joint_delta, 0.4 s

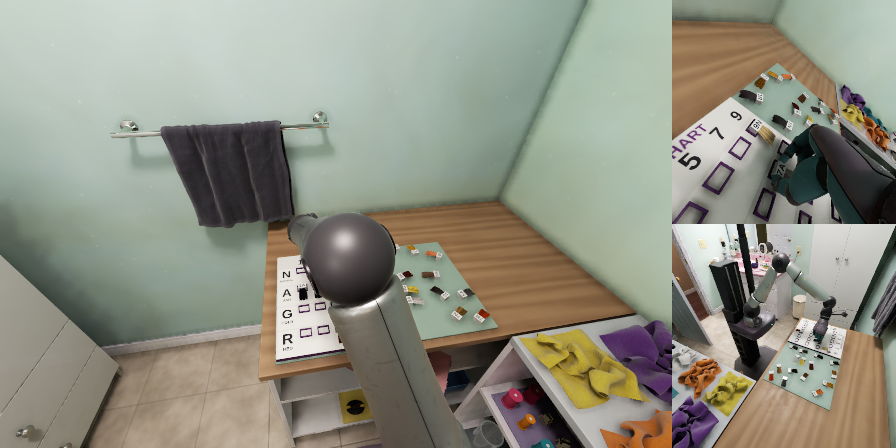R joints -35 36 -18 88 -27 69 117, 543 77 43, 0 0 -100, 9 -100 0, 8, tips 16 31 124, 15 64 125, 7 45 63, -10 43 56, -22 42 51. Torso joints 520. Base. Camera 29 148 639, 79 -6 -61, -7 -100 0

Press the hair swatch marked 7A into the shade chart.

R501513500505501485508492t505541478i508461478m500500501r500500501l501499500
